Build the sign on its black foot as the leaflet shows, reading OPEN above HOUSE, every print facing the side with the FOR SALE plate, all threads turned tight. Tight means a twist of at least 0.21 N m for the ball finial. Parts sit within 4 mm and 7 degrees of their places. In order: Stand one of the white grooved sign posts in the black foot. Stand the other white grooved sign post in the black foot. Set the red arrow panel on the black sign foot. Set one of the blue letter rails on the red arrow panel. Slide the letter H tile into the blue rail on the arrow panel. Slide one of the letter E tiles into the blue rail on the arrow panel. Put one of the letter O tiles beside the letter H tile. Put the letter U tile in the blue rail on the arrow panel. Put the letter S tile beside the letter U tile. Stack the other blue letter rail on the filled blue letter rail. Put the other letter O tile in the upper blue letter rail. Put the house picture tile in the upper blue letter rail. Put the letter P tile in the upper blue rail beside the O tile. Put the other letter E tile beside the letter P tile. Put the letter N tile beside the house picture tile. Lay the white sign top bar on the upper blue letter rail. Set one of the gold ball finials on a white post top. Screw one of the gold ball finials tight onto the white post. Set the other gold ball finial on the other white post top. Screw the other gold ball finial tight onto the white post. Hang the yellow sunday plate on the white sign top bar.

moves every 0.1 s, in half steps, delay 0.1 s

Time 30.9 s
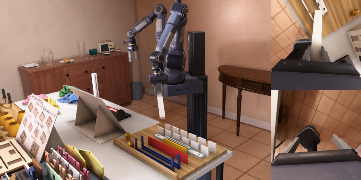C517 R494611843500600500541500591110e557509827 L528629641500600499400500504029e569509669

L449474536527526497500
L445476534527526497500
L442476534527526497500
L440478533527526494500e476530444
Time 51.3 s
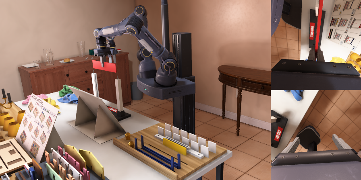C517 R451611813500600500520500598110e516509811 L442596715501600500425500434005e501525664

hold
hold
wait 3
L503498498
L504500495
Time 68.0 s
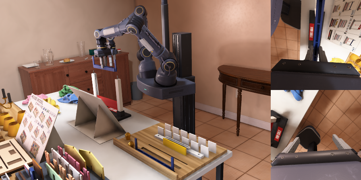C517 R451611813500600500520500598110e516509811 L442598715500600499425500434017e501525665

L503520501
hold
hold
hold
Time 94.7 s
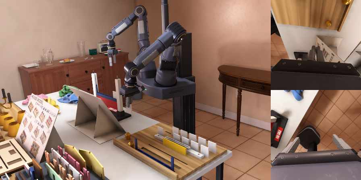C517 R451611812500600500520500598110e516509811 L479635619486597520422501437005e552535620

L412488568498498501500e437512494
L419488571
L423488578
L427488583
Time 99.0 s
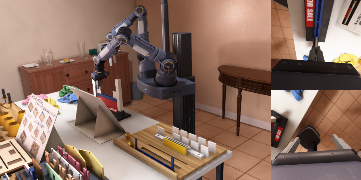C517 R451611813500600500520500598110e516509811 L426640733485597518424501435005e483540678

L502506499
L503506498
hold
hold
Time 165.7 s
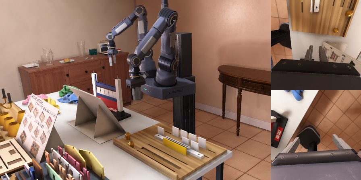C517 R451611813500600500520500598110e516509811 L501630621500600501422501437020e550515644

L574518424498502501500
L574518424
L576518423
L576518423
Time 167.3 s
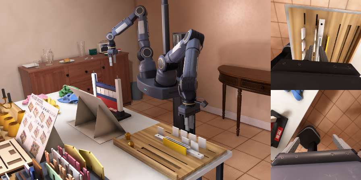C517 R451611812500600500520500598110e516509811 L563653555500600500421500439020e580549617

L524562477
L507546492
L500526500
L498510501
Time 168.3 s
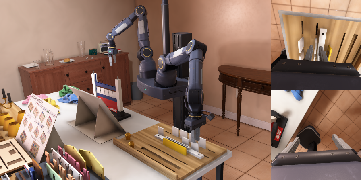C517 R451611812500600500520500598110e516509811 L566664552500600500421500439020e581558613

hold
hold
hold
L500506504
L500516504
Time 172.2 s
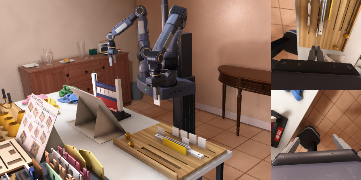C517 R451611812500600500520500598110e516509811 L522622612501600500422500437005e563511653

L437462584501500502500
L439462583
L438462581501498502500
L440462580
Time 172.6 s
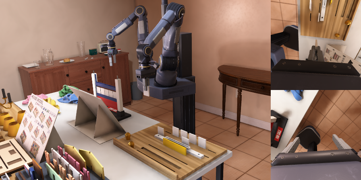C517 R451611813500600500520500598110e516509811 L508613630500600499423500436005e562508662

L439460583
L439462583
L438462581
L438462581503498501500e490520437
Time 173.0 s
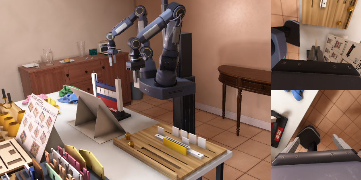C517 R451611813500600500520500598110e516509811 L495605648500600499423500436005e562509660

L439462583e474530414
L438462581e453538409
L436462582
L437464584500498500500
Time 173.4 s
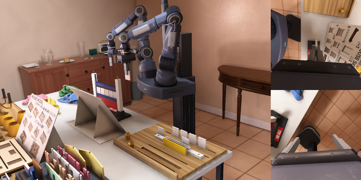C517 R451611812500600500520500598110e516509811 L481597666500600500423500436005e552516642

L440468585
L437472588
L437480588e389530499
L440498585501498502500
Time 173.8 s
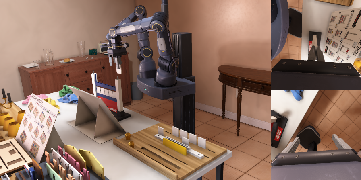C517 R451611813500600500520500598110e516509811 L467591685501600500424500435005e529522639

L447518574e416512534
L464540550e447498540
L484556525e473494529
L498564508e486496520
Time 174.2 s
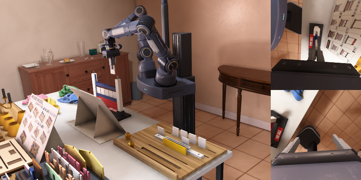C517 R451611813500600500520500598110e516509811 L459599697500600500425500434005e516524646

L502562499e489498513
L503562498e486500512
L503558498e486502515
L502544499e487502514
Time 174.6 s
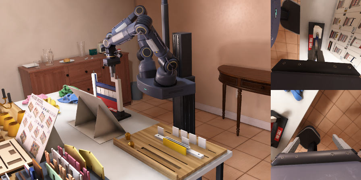C517 R451611813500600500520500598110e516509811 L459613697500600500425500434005e513523649

L502526499e492500509
L503512498
hold
hold
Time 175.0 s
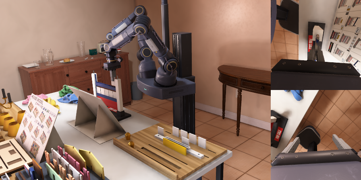C517 R451611813500600500520500598110e516509811 L459617697500600500425500434005e512523650

hold
hold
hold
L503500498
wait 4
L505502497
L506504494500502500500
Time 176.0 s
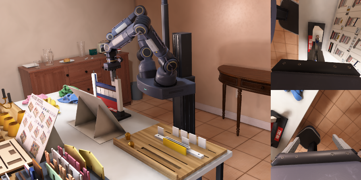C517 R451611813500600500520500598110e516509811 L459617696500600500425500434005e512523650

L506506494
L505508497
L503510498
L503512498
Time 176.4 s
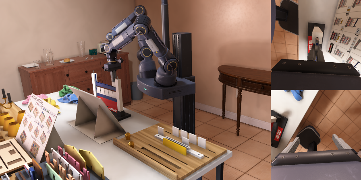C517 R451611813500600500520500598110e516509811 L459618695500600500424500435005e512524649

L503510498
L502510499
L503510501e495498507
L503508501e496498509
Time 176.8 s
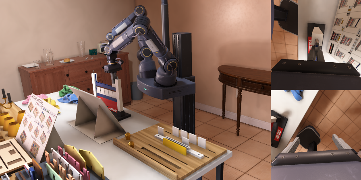C517 R451611813500600500520500598110e516509811 L460621695500600500424500435005e510524650

L502504499e498498505
L502502499
hold
hold
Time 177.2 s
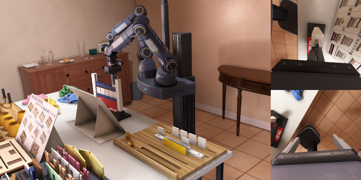C517 R451611813500600500520500598110e516509811 L460622695500600500424500435005e510524650

L502500499500500500515
hold
hold
L503500501
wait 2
L502494499
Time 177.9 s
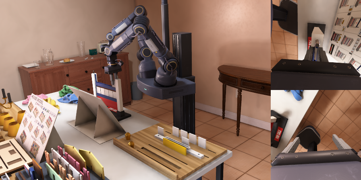C517 R451611813500600500520500598110e516509811 L460622695500600500424500435020e510524651

L502484499
L502466499
L503446501
L503428498
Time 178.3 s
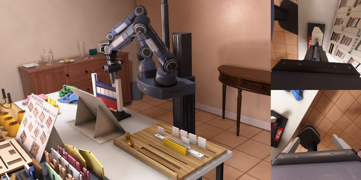C517 R451611813500600500520500598110e516509811 L459617695500600500424500435020e514522651

L506418494
L518426478
L536450454
L553482431
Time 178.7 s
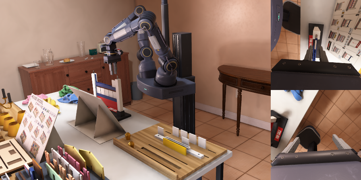C517 R451611813500600500520500598110e516509811 L462602692500600500424500435020e525516650

L559510421
L561530417500502500500
L562540419
L559542423
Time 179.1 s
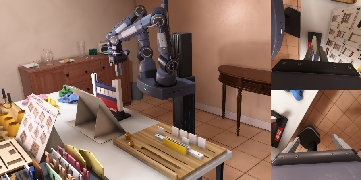C517 R451611813500600500520500598110e516509811 L474605675500600500423500436020e542513649

L559546423
L559548425500502500500
L559550423
L556548424497502499500
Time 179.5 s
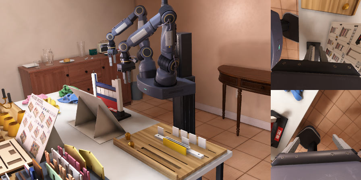C517 R451611813500600500520500598110e516509811 L486615658500600501423500436020e551512650

L558550424497502499500
L559548425
L558548423
L557548426500502500500
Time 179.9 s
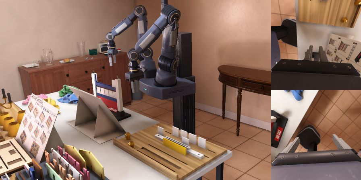C517 R451611813500600500520500598110e516509811 L499626642500600500422500437020e554513648

L557550426e505516472
L556548424e506520467
L556548424498502501500
L556548424
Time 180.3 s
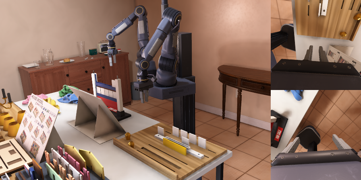C517 R451611812500600500520500598110e516509811 L511638625500600501422500438020e554517641

L557550426
L554552428
L553560431499502498500
L544562443
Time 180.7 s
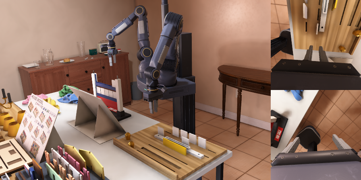C517 R451611812500600500520500598110e516509811 L522649609500600501421500439020e555525630

L528560464
L513550483
L504534495
L501518502
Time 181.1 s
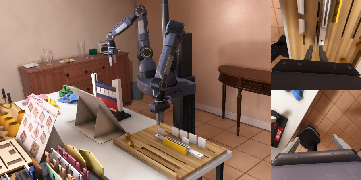C517 R451611812500600500520500598110e516509811 L528662602500600501420501439020e554533622

L501506502
hold
hold
hold
hold
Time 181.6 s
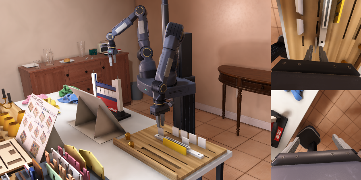C517 R451611812500600500520500598110e516509811 L528663602500600500420500439020e554534622

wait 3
L500508504
L500518504
L499528503
L500534500
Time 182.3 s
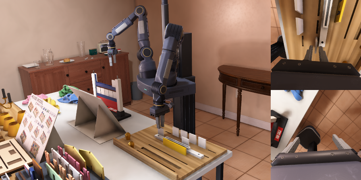C517 R451611812500600500520500598110e516509811 L527667602500600500420500439020e552536620

L501530502
L501522502
L501510502
hold
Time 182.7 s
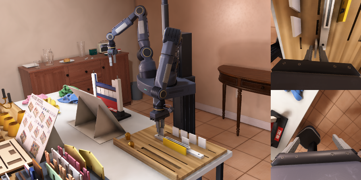C517 R451611812500600500520500598110e516509811 L527672602500600500420500439020e550540617

hold
L501498502500500500480
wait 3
L503500501
hold
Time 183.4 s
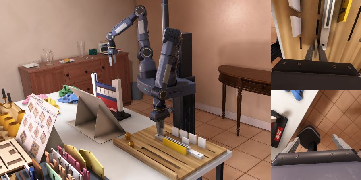C517 R451611812500600500520500598110e516509811 L527672602500600500421500439006e550540617

hold
hold
L503498501
L503490501
L500480500
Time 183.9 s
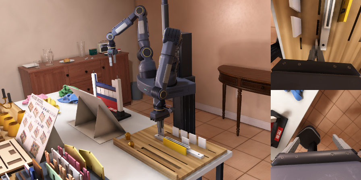C517 R451611812500600500520500598110e516509811 L528671602500600500421500439005e550539617

L501468502
L498456504
L487438510
L474426519
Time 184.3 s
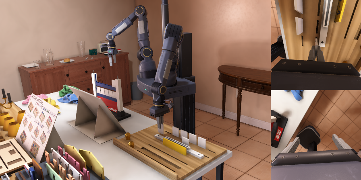C517 R451611812500600500520500598110e516509811 L526662603500600500421500439005e553533623

L455426537
L436438550500498500500
L423446560
L419456564
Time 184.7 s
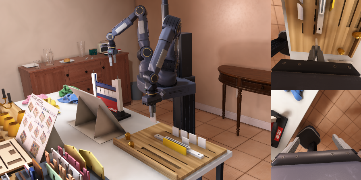C517 R451611812500600500520500598110e516509811 L513648613500600500421500439005e550523632

L417462565
L416466566501498502500
L416470564
L417470565
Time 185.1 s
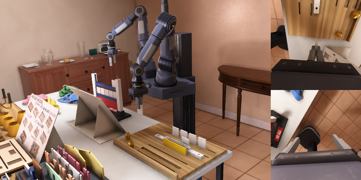C517 R451611812500600500520500598110e516509811 L495641627500600500422500438005e543521636

L417470568
L420470570500498500500e458506503
L424470573
L427470574
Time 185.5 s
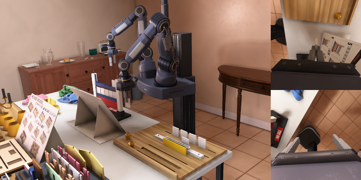C517 R451611812500600500520500598110e516509811 L478634642500600500422500437005e534521638

L428470580
L432470582501498502500
L437470584
L440468585
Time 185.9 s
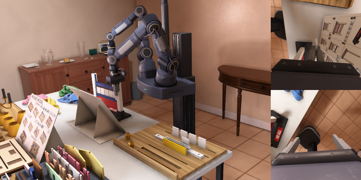C517 R451611813500600500520500598110e516509811 L462628660500600500423500436005e523522642

L444470587
L446470591500498500500
L448470594
L452470594
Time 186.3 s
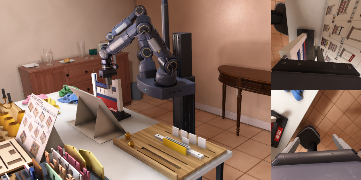C517 R451611813500600500520500598110e516509811 L450621680500600500423500436005e511524650

L458470595
L460470596
L461470598500498500500
L461470598
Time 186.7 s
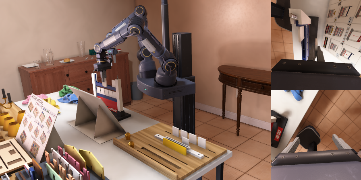C517 R451611813500600500520500598110e516509811 L440615701500600499424500435005e500526661

L461472598501498502500
L461474598
L463480597
L465492589
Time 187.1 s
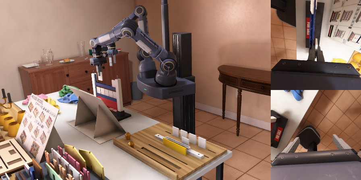C517 R451611813500600500520500598110e516509811 L431610722500600500424500435005e491531676

L474514568
L484532546
L493534520
L500526504
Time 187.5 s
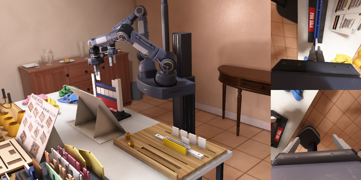C517 R451611813500600500520500598110e516509811 L427615733500600500424500435005e485536685

L503514498
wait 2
L502498499
hold
L500502500
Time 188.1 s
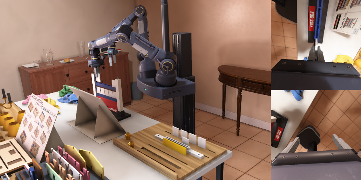C517 R451611813500600500520500598110e516509811 L427617733500600500424500435005e485537685

L498504501
L498506501
L500506500
L500508500
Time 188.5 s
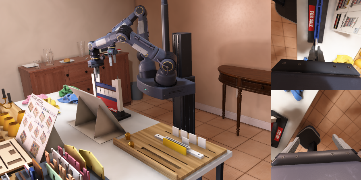C517 R451611813500600500520500598110e516509811 L426618734500600500424500435005e484538685

L502510499
L502510499
L502508499
L503508498
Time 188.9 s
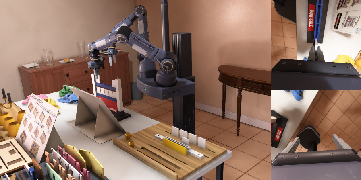C517 R451611813500600500520500598110e516509811 L426620734500600500424500435005e483539685

L503508498
L503506498
L503504501
hold
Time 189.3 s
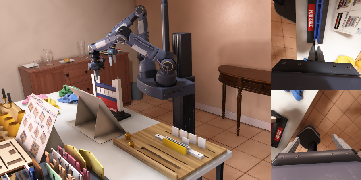C517 R451611813500600500520500598110e516509811 L426622734500600500424500435005e483540685

hold
hold
L503500498500500500515
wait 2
L502500499
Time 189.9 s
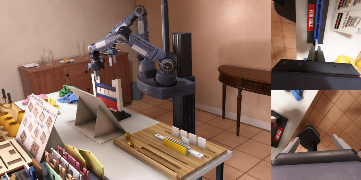C517 R451611813500600500520500598110e516509811 L426622734500600500424500435020e483540685

hold
hold
L503494498
L503484498
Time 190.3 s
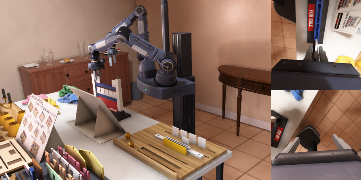C517 R451611813500600500520500598110e516509811 L426622734500600500424500435020e483540686

L503464498
L504442500
L518430492
L544430480
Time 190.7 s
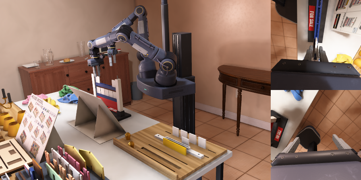C517 R451611813500600500520500598110e516509811 L427611733500600500424499435020e486535684

L572452468
L590484460e565440461
L600508453e573440466
L597520447501502497500e571450467
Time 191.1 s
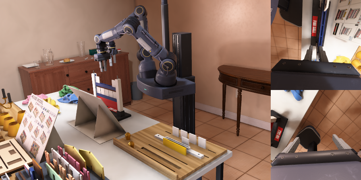C517 R451611813500600500520500598110e516509811 L445606725499600500424499435020e500522676

L594526439
L589528433
L583528428
L578530423500502500500
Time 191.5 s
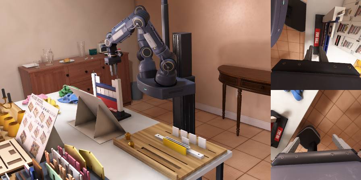C517 R451611813500600500520500598110e516509811 L464613711500600500424500435020e515515667

L575528421
L574528419
L572528420
L571528418
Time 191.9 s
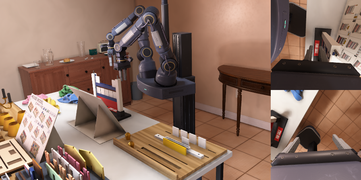C517 R451611813500600500520500598110e516509811 L479619694500600500423500436020e529512659

L570528417499502498500
L569528415
L565528417
L565528417
